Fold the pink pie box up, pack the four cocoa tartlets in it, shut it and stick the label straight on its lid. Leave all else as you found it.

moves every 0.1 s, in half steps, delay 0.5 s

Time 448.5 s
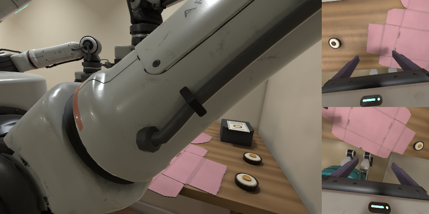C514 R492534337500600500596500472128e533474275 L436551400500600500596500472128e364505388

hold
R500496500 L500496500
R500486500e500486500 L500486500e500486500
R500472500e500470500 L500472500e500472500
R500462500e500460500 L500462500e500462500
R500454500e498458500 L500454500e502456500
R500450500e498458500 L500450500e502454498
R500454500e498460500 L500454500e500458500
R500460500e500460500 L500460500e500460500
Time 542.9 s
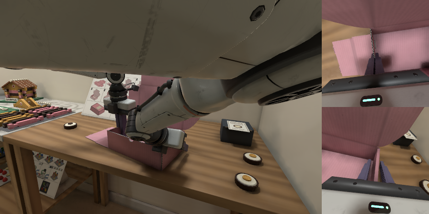C514 R520571382545556569586493449030e521495278 L463575400506599510586500448002e389494372

hold
hold
hold
L503496504
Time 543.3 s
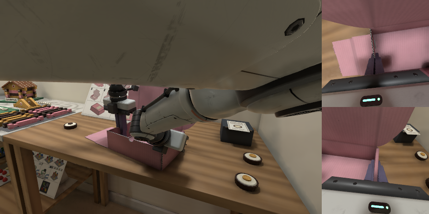C514 R520571382542557570585501448009e522496277 L463575399506599509586500449017e389494372

L503460504
L503420504e496454503
Re493524509 L499406506e496442501
L490414512498502502500
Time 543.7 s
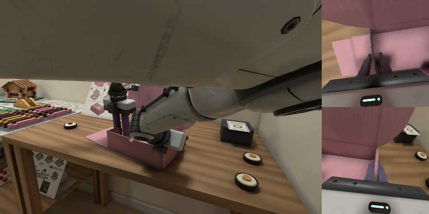C514 R520571382543557570585500448009e522496277 L463575399506599509586500449030e389494372

L465442530
L438474551496500503470
L423498560
L421510560
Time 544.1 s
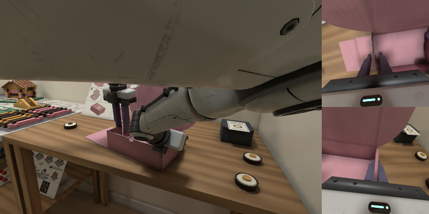C514 R520571382543557570586500448009e522496277 L463562399506599509586499448030e388489373

L420522554498502502500e439506521
L421528550e440508516
L421532550498502502500e441508512
L425536545
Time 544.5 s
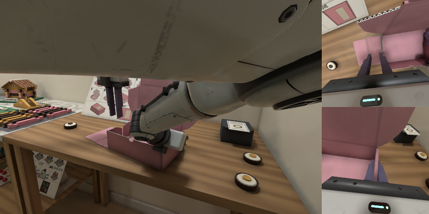C514 R520571382543557570586500448009e521495278 L453551407505600508585500448030e381481375

L454542528
L488542510498500500500
L503528504
hold
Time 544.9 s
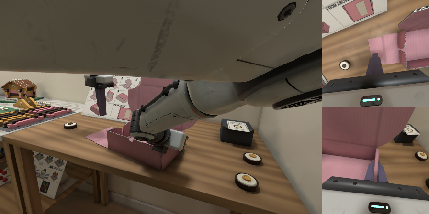C514 R520571382543557570586500448009e521495278 L432556420504600507585500447000e363483381

hold
hold
hold
hold
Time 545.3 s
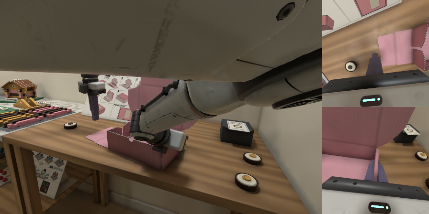C514 R520571382543557570586500448009e521495278 L426563423504600506584500446000e359487382

L502502502
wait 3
L504540497498496502500
L503574491496494503500
L503568493
L506540497
L513520494
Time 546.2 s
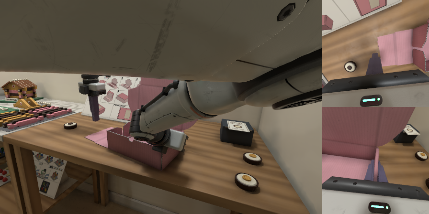C514 R520571382543557570586500448009e521495278 L426563423504600506584500446000e359487382

L519508493
L515500495
L514494498
L513488496
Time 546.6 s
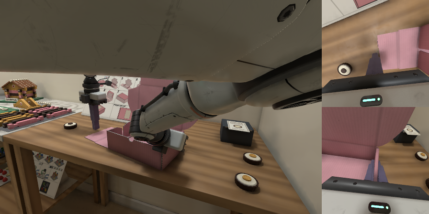C514 R520571382543557570586500448009e521495278 L426574421503600505586500449000e361492382

L513482496
L517474493e502480498
L521468490
L528462485
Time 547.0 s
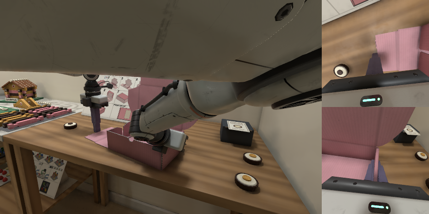C514 R520571382543557570585500448009e521495278 L428575420502600505586501449000e363493381

L533462482
L543466477
L550474473
L554488471
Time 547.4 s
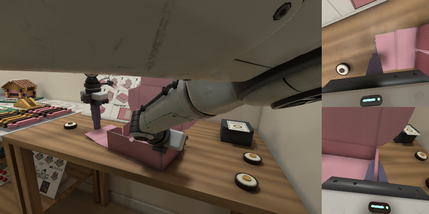C514 R520571382543557570585500448009e521494278 L429570420502600506586501449000e363490381

L556504470
L552512471
L550518471e541504489
L548528474e540506487
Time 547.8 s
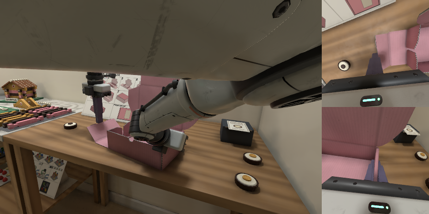C514 R520571382543557570585500448009e521495278 L433562417502600506586501449000e366487381

L545536478
L534544484
L525546490
L513530496
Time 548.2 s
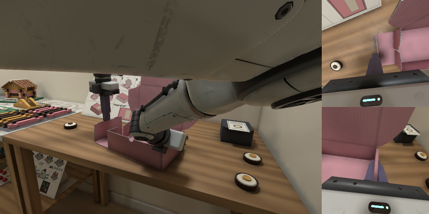C514 R520571382543557570585500448009e521495278 L444560411503600505586500449000e374486379

L503506504498500500540
L490464510495500495540
L480428516492500487540
L478420516489500482540
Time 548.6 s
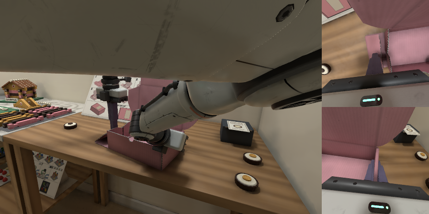C514 R520571382543557570585500448009e521495278 L453567405503600505586500449000e382489376

L484434513489500482540e446472515
L491466510492500489540
L499492506498500498540
L502504502500500502540
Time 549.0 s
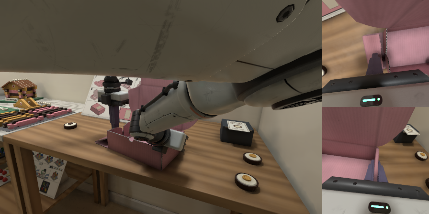C514 R520571382543557570585500448009e521495278 L453567405504600503586498449000e381490376

L502504502500500500540
L503504504498500500526
L503504504
hold
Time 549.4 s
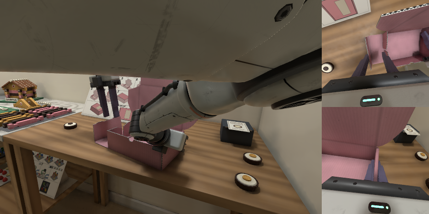C514 R520571382543557570585500448009e521495278 L449552407517599496585484449073e370484379

L500508502
L502534502
L506558501500500500490
L525552490503500504500
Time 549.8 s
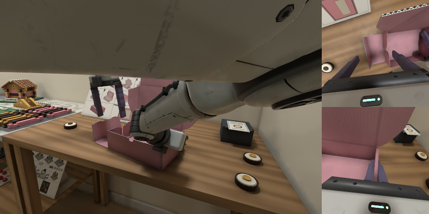C514 R520571382543557570585500448009e521495278 L449552407516599496585484449128e370484379

L539536481505500507476
L534554484506500511500
L515580495506500513472
L506566501505500507500
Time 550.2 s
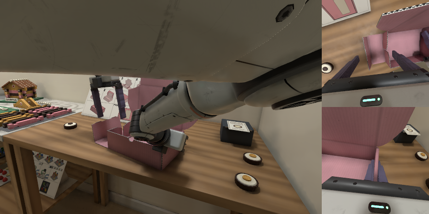C514 R520571382543557570585500448009e521495278 L449557407516599496585484449128e371488380

L508534499
L515514493500500500500e511500494
L521506490e519496493
L523498490
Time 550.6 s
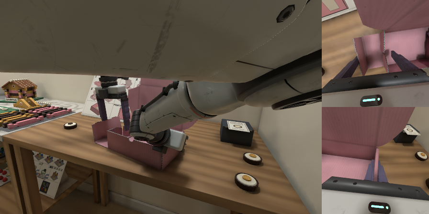C514 R520571382543557570585500448009e521495278 L455566404511599499585490449109e379491377

L520490488
L522480486
L524472486494500491500
L526466483492500489500
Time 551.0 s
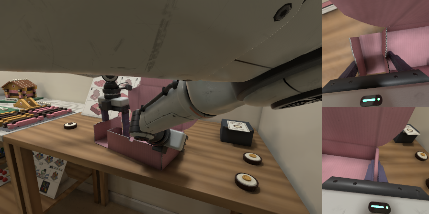C514 R520571382543557570585500448009e521495278 L456575404506600502586496449101e383494375

L529464481492502487500
L533466478492502489500
L533474480492502491500
L516504489
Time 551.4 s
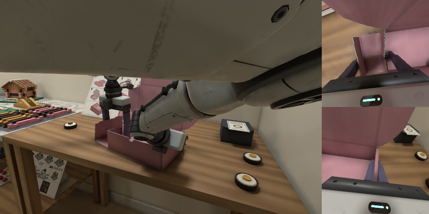C514 R520571382543557570585500448009e521495278 L456573404505600503586497449102e385493375

L496538501497500496500
L487562506498500500500
L491562506
L506532497492500489500e479516508
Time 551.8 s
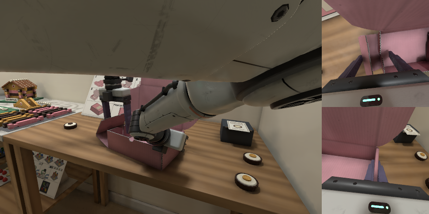C514 R520571382543557570585500448009e521495278 L459564402510600501586492449102e383490375

L516496489486500478500e464502514
L524468486481500471500
L529452481478500467494
L535448478478502463500
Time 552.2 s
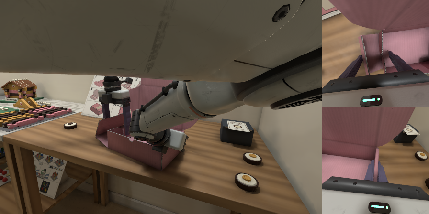C514 R520571382543557570585500448009e521495278 L457569403508600502586494449101e382492376

L540452475477502461489
L548456470475502462500
L555458464475502462500
L560472459476502464500
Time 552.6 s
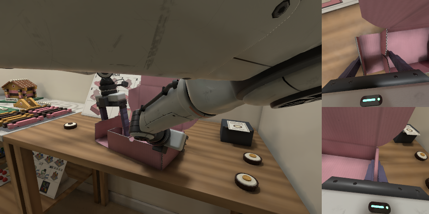C514 R520571382543557570585500448009e521494278 L456569404522597493584478451102e372494379

L556490462478502465488
L538512475481500475500
L514522489487500484490
L504510501
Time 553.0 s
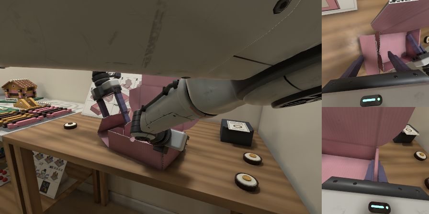C514 R521571382543557570585500447009e522494277 L459558402541590483577456454094e366495381

L504502501497500492488
L501506504e492500501
L502508502498500498500
L502510502501500504500
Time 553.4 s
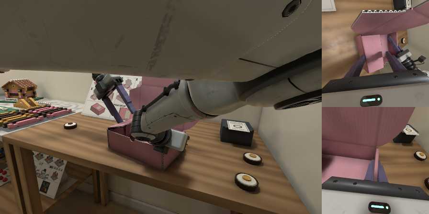C514 R521571382543557570585500448009e521494277 L469551396557577472566436460080e364500381

L501512504506500509500
L501508504505500507500
hold
hold
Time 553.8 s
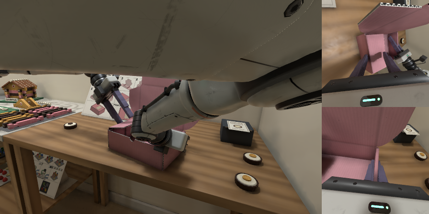C514 R521571382543557570585500448009e522494277 L468554397560574470564433462059e362502381

hold
L505504503503500508500
L507506503509500515500
L508508501511500516500
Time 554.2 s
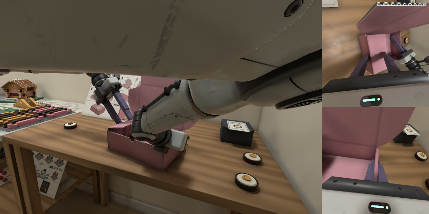C514 R521571382542557571586500449009e522494277 L467555397556578472567437460058e363501381

L508510501509500519500
L509512503512498522500
L509514507517498526500
L512518508521498527500
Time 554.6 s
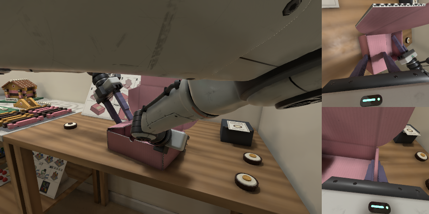C514 R520571382542557571586500449009e522494277 L467555397553581474569441458058e364500381

L512522512522498525497
L513522516528498522500
L514524520531496517500e539476481
L514522524533496513500e532478482
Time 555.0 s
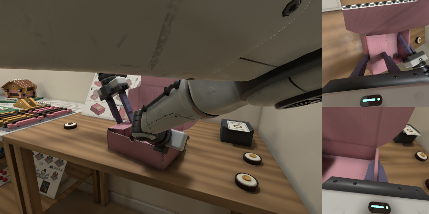C514 R520571382542557571586500448009e522494277 L469557397540590483578457454058e372495379

L514520524534498510495e524486484
L510520525535498502500e503488495
L511520527535498490495e485492509
L511518527534500484500
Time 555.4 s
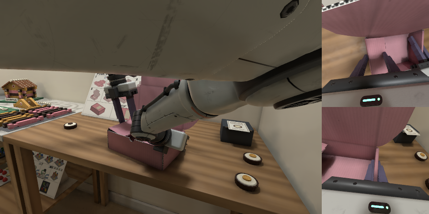C514 R521571382543557570585500448009e521494278 L470560399522598502584482449057e384490375

L510516523531500480496
L507514519531500480500
L507516519531500480494
L505514517532500482500
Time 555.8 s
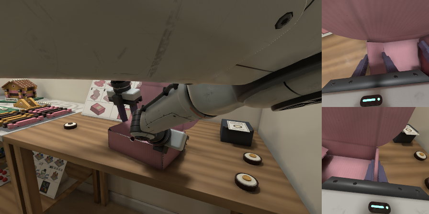C514 R521571382544557570585500447009e521495278 L472564404517595528586500449047e389486372

L504514511530500483493
L500514510530500483500
L499516504528500483488e500528502
L495516505518500489500e502516500
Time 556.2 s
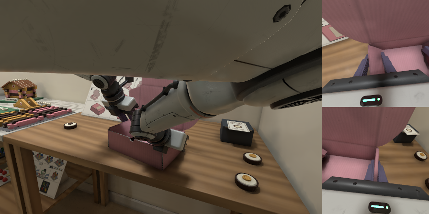C514 R521571382543557570585500447009e521495278 L473566409529581551586501449039e384484374

L494518503506498497490e502514500
L495524509500498502500e500512500
L498528513500498500490
L500528510500498502491
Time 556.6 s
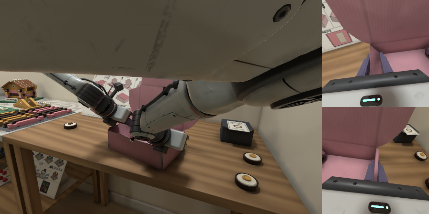C514 R521571382543557570585500448009e521495278 L473567411540562567586500449028e382488376

L501522508498500502493
L501518506496500503493
L503518504498498502495
L505516503498498502495
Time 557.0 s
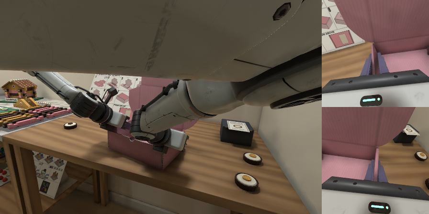C514 R521571382543557570585500448009e521495278 L472568412543556571586500448015e381490376

L505518503
L505524503500498500500
L505530503502498500500
L505538505506498497500
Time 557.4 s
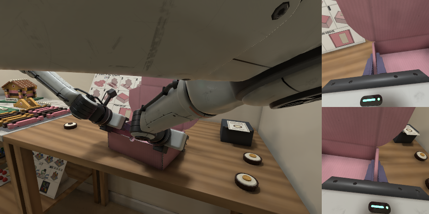C514 R521571382543557570585500448009e521495278 L472569413543556571585500448009e381491376

L505544505508498497505
hold
L505546505506498497508
hold
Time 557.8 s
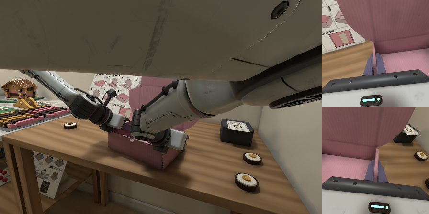C514 R521571382543557570585500448009e521495278 L472569413543555571586500448009e381491376

R503524504509502494525 L505538505508500499514
L503536506511500502506
L498532511517496507510
L492532515523496516500e532534484
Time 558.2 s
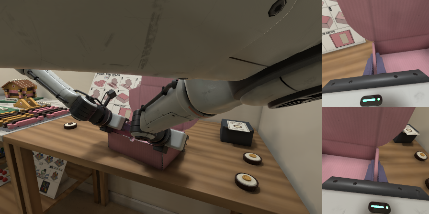C514 R521571382543557570585500448009e521495278 L472570413543555572586500448010e381492376

L491532516528496522500e533542482
L492530515523494514500e528538485
R504528501 L494532513e522538488
hold
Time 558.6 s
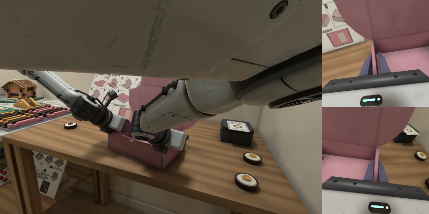C514 R520571382543557570585500448023e521495278 L472571412543556570585502447024e381492376

hold
hold
hold
hold
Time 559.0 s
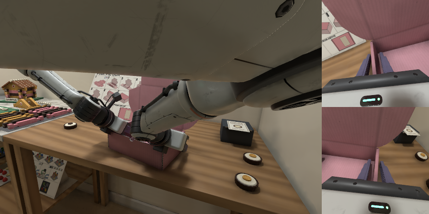C514 R520570383542556571585501448034e521495278 L471571413537556574583516446034e384493375

R507508505499502496500 L501520508505494493500
R507488507494498499500 L505510505496494487500
R507462503500500498500 L507494505493494481500
R498448488 L507480503491494481500
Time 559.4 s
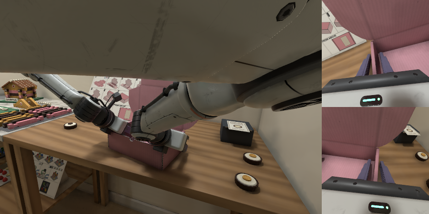C514 R520571383542556571586501448034e521495278 L471571413537556574583516447034e384493375

R491448481e507468483 L499464492494496489500e485480509
R490446479e501480494 L491452485e487466504
R488432476e508458474 L489450484e487466504
R493424471498500500500e508448466 L487448482e483466505
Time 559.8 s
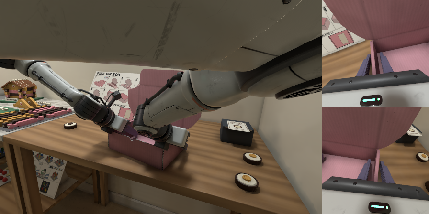C514 R521569383540560569586500450034e521493277 L471571413539559571585508447034e382493376

R531460468494500501500e515468455 L484432476e480456501
R574508467492500503500e517492446 L478424475498500502500e474448502
R594528466491500506500e517502444 L451458498489500508500e447460509
R596526467491500506515e514500451 L420502520478500514500e421476513
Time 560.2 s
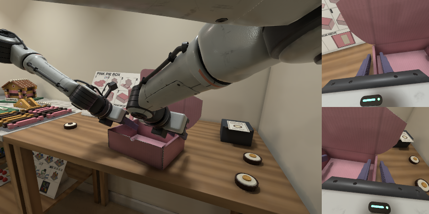C514 R518554378541558570586500449034e524483272 L471561410541559569586500449034e377487378

R596522478491500506500e510508462 L402522533472500517500e413482511
R600516489491500506540e507512479 L402524533470500517505e416488506
R603512499491500506540e500504502 L406522530472500517500e421492501
R601508511491500506534e495502521 L406522530472500517526e429494498
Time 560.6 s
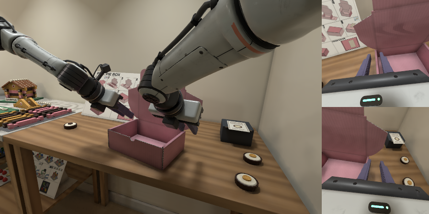C514 R528550372540562567586500449034e526479264 L466548406541561568586500448034e373480378

R598510518490500504500e492510538 L404524531470498517500
R594520518490500504500e490524546 L404522533472498517532
R588536517493500505500 L408520530474500517500
R580546517492502503500 L411520527474500517500
